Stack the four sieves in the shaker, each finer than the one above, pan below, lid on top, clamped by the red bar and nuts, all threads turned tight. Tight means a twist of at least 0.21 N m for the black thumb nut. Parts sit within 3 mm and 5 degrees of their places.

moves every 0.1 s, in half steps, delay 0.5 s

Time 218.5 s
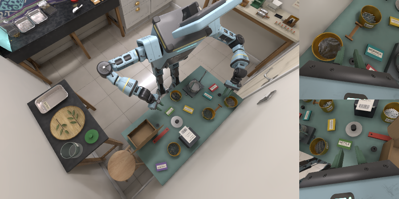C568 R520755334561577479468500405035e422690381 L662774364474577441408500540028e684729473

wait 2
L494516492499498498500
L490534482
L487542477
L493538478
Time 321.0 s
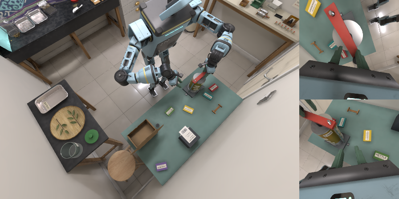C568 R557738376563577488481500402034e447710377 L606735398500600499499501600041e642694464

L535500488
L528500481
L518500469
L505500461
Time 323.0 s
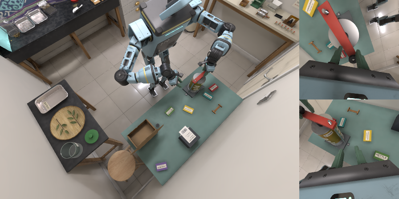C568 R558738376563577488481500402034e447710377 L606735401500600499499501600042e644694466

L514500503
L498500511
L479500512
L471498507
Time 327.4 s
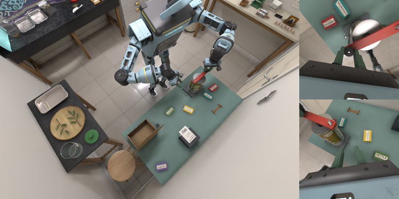C568 R558738376563577488481500402034e448710377 L611735405500600500400500506029e648695471

L500500500499552498500
L500500500502554499500
L500500500502554499500
L500500500500552500500e501492502
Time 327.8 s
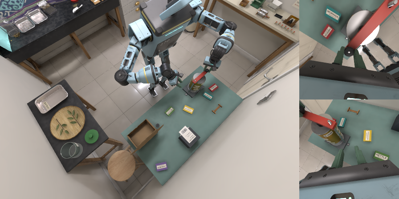C568 R558738376563577488481500402034e448710377 L611735405499600500410500544029e648695471

L500500500500552500500
L500500500500552500500
L500500500500552500500
L502500499500552500500
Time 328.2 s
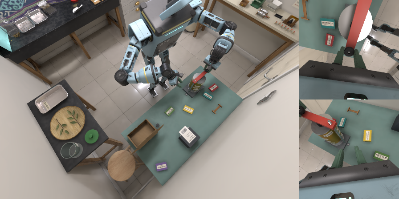C568 R558738376563577488481500402034e448710377 L611735405500600500435500576029e648695471

L502500499500554500500
L502500499499554498500
L500500500499552498500
L500500500500552500500
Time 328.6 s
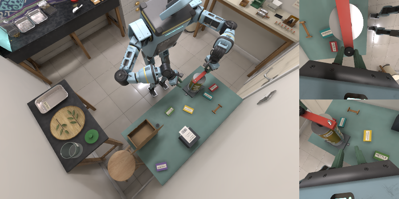C568 R558738376563577488481500402034e448710377 L611736405500600500469500595029e648694471

L500500500500554500500
L500500500500484500500
hold
hold
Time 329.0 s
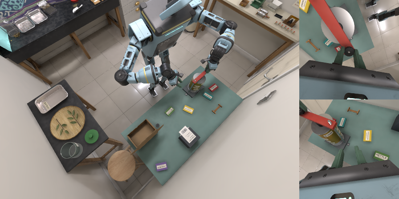C568 R558738376563577488481500402034e448710377 L612736405500600500509500600028e648694471

hold
hold
L500500500500514500500
L500500500500528500500
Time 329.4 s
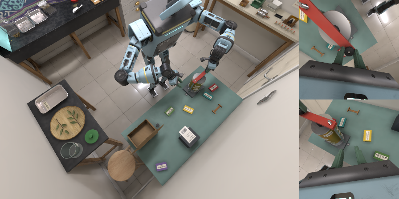C568 R558738376563577488481500402034e448710377 L612736405500600500517500598028e648694471

L500500500500522500500
L500500500500510500500
hold
hold
L500500500500502500522
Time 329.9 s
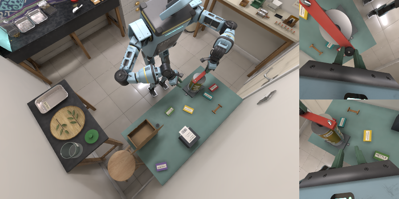C568 R558738376563577488481500402034e448710377 L612736405500600500520500598028e648694471

hold
hold
L500500500500502500500
hold
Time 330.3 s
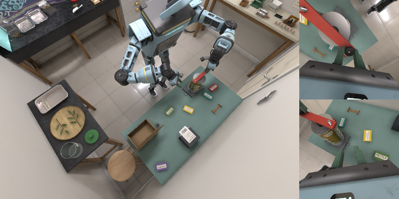C568 R558738376563577488481500402034e448710377 L612736405500600500528500596028e648694472

hold
R490508485500508500503 L500484500500498500500
R472524459500520500500 L501456502498494501500e502462503
R459536439500530500503 L504444499496486505500e506452513
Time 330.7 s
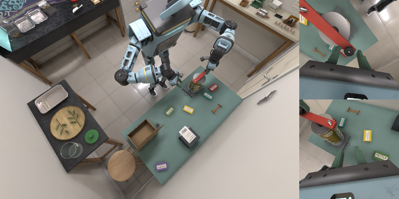C568 R558738376563577488481500402034e448710377 L612736405500600500529500596050e648694471

R453540433500534500500 L509458499493476512500e512472518
R451540431499536498500 L514478500493470514497
R453542430500536500500 L517490500493466514500
R453538430498534501503 L516490499491466516500
